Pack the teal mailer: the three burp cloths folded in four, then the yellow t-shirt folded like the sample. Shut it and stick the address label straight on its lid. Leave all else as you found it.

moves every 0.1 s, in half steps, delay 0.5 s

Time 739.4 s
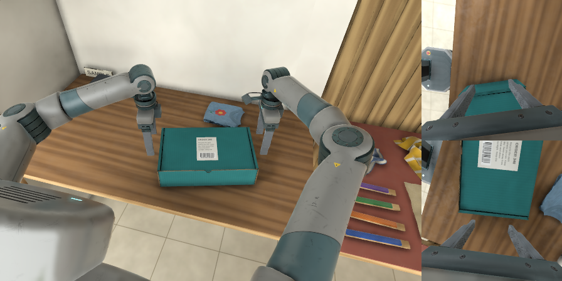C545 R551686432499600499498501600096e573610350 L451686428500600500494500600096e375634393

L503520497
hold
hold
hold
hold
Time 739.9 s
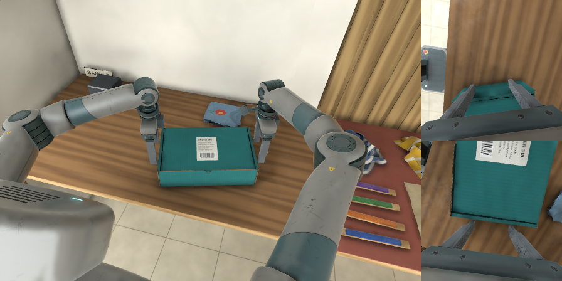C545 R550698432499600499495501600096e572617351 L453697428500600500494500600096e376639392

hold
hold
L497496497
hold
hold
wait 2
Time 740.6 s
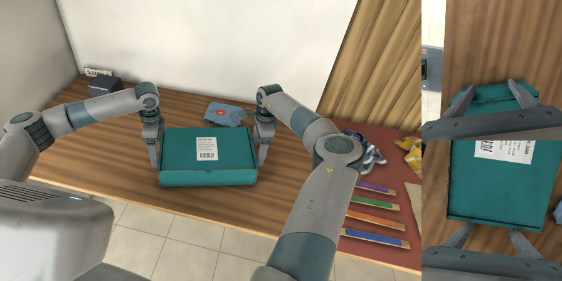C545 R549699432499600499495501600096e572617351 L453699428500600500494500600096e376640392

R498498499 L501498498
L502498500
R496496499 L504498499
R496496499
R496496499501500498500 L503498497
R496496499 L503498497
L504498499500502500500
R496496499
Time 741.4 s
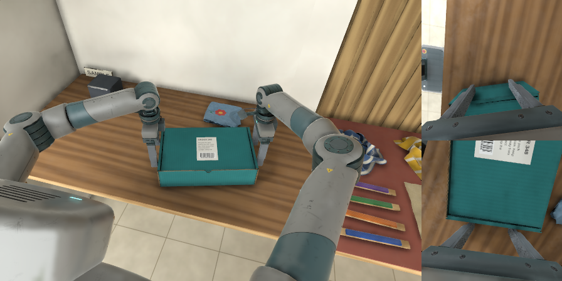C545 R549699432499600499495501600096e572617351 L453699427500600500494500600096e376640392

L502498500
R496496499 L503498497
R496496499 L503498497
R494496499502498500500 L503498497
L504498499
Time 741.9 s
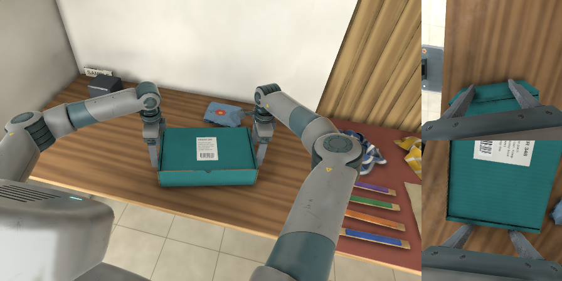C545 R548699432500600499495501600096e571617351 L454699428500600500494500600096e377640392

R499498496500500500500 L500498498
hold
hold
hold
hold
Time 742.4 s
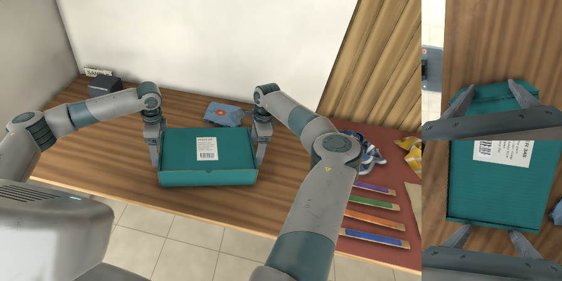C545 R548699433501600500495500600096e571617351 L454699428500600500495500600096e378640392

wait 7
L501498498
R503498493 L505498497
R506498490 L510498498500502500500
R513498487500502500500 L516498496
R515498486 L519498495500504500500
R519498483500504502500 L521498495
R520498481 L523496494500504500500
R522496480502504500500 L525496494500506500500
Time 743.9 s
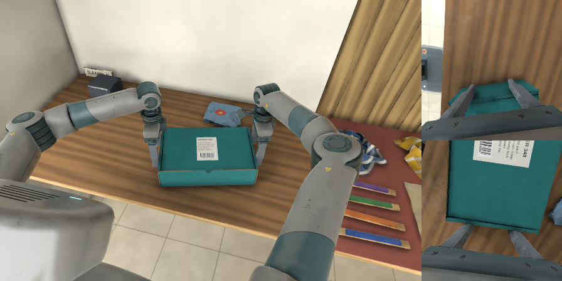C545 R548699432501600499495501600096e572617351 L455699428500600500495500600096e378640392

R524496480500504500500 L528498495
R525498477500506500500 L528498495500506498500
R527498477 L529498493500506498500
R527498475500506500500 L531496493500506500500
R529496475500506500500 L533498492502506500500
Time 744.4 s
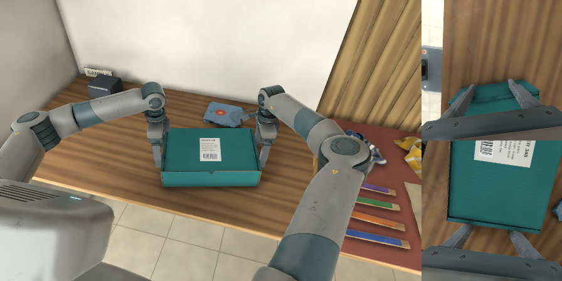C545 R552699429500600499497501600096e576616348 L458699427499600500497500600096e382640393

R531498474500506500500 L534498494502508500500
R531496474500506500500 L535498494501508498500
R532498472500506500500 L535498494500508498500
R532498472500506500500 L537498493500508500500
R534498471500508500500 L537496493500508500500
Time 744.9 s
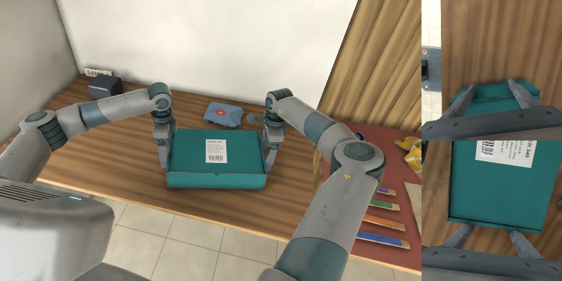C545 R558699425500600500501500600096e582616344 L464699426499600499500501600096e387640393

R534496471500508500500 L537496493502508500500
R532496472500506500500 L537496493501508498500
R532496472500506500500 L537496493500508500500
R532496472500506500500 L537498493500508500500
R534498471500508500500 L539498493500508500500
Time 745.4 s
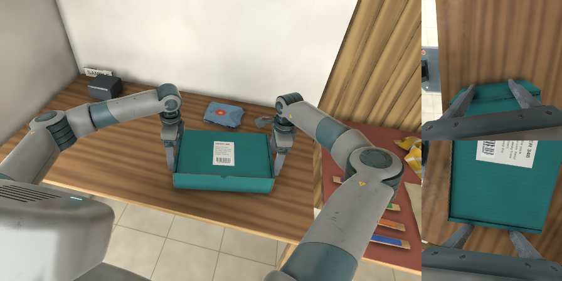C545 R565699420501600500505500600096e588615338 L471699426499600500506500600096e394640394

R534498471500506500500 L537498493
R532498470500506500500 L537498493501508498500
R532496472500506500500 L537498493
R530496472500506500500 L535496494500508500500
R530496472500506500500 L535496494500508500500
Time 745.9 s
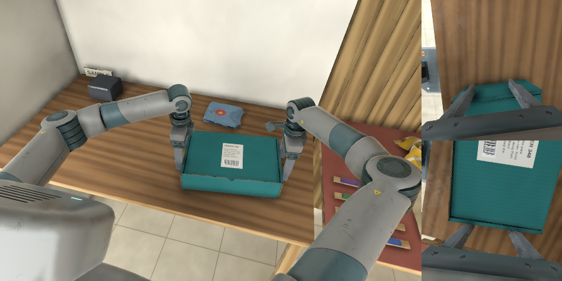C545 R572699414501600500511500599096e594615332 L479699425499600500511501599096e401639394

R530498472500506500500 L535496494500508500500
R529498475500506500500e512494483 L533498492
R527498475500506500500e511496485 L533498492502506500500e536492496
R525496476500506500500 L531498493502506500500
R525496476500506500500 L530498495502508500500
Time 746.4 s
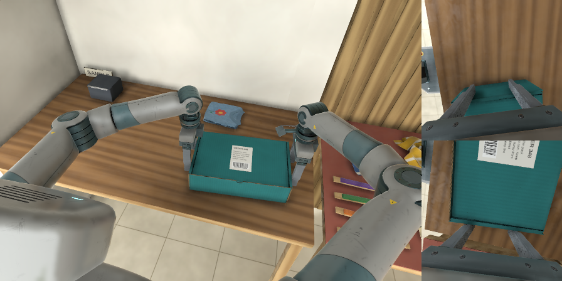C545 R580699409500600500515500599096e599615326 L487699424499600500516500599096e409639394

R524496478500506500500 L530498495500506498500
R522498480 L528498495500506498500
R520498481500504500500 L525498494500506500500
R518498481500504500500 L523498494500506500500
R518496481500504500500 L521498495
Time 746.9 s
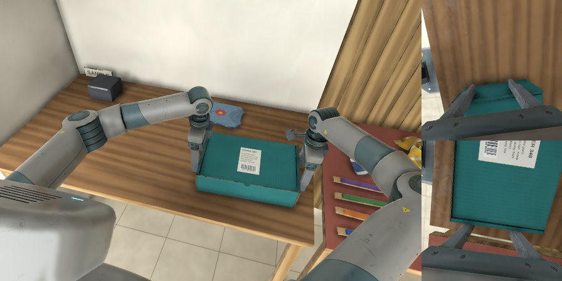C545 R586699404500600500520500598096e603614321 L495699423499600500520500598096e416638393

R517496484500504500500 L519496495500504498500
R513496487 L518496496500504498500
R511496487500502500500 L514496497
R506498492500502500500 L509498496
L505498497502502500500
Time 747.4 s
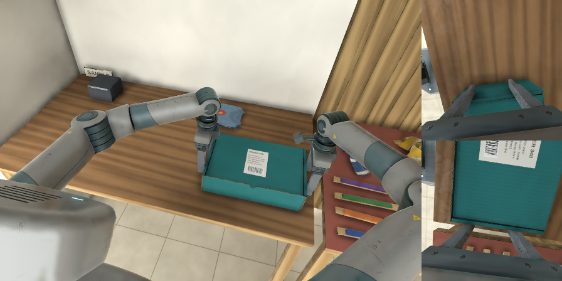C545 R591699400500600500523500597096e606614316 L500699422499600500524500597096e422637392

hold
R498496499
L498498499
hold
hold
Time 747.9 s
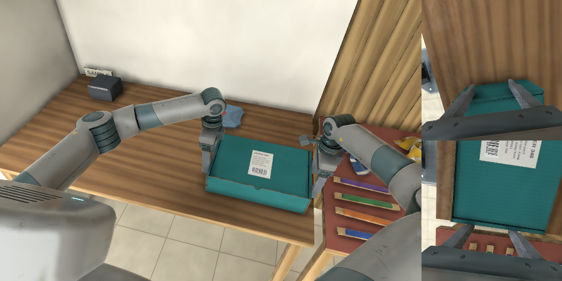C545 R594699397500600500525500597096e607614314 L504699421500600499525501597096e425637391

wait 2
R503496497500500500503 L492496500
R509494496500500500504 L486496501500500500504
R515490494 L480492503
R515486492500500500507 L476488504500500500506
R512474491 L470476503
R510458489500500500506 L464460502500500500507
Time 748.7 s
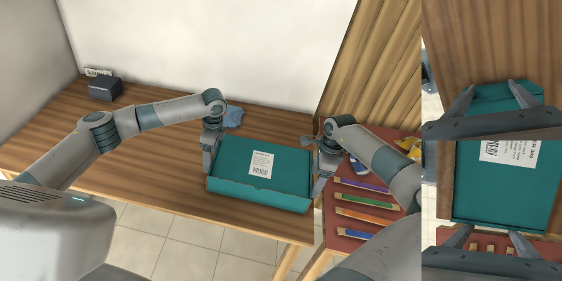C545 R595699397500600500526500597100e607614314 L504699422500600500526500597096e424637391

R507434486 L456438498
R504416483500500500507 L452422495500500500506
R503406479 L447414492
R501410477 L442414491e451450512
R498418476e503464485 L440424490e445440511
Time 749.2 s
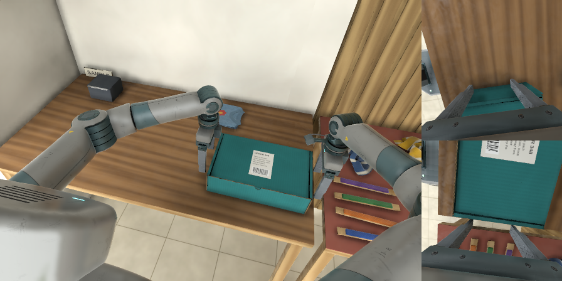C545 R598696396500600500526500597113e608613312 L499695423500600500526500597113e420636392

R496428476500500500503e501476496 L436434489498500500504e440440508
R494434473e503472485 L433440485e435446505
R493438471 L428444482e431442502
R492440467 L423446479e426450499
R493444463500500500503 L420448476500500500503e425462497
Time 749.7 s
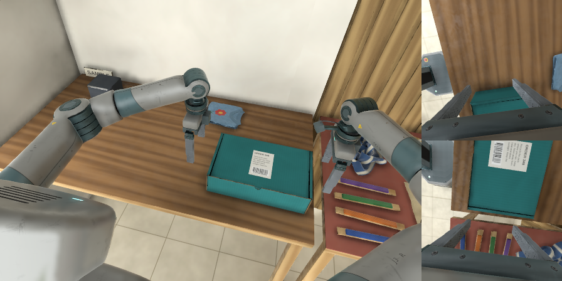C545 R599678392500600500526500597120e610606307 L488679421500600501526499597119e409627395

R490448459 L415452471e422466494
R490450459 L413456469e417456489
R488454458 L408460466e410458484
R488458458 L410464466e416470483
R490472467 L432474473
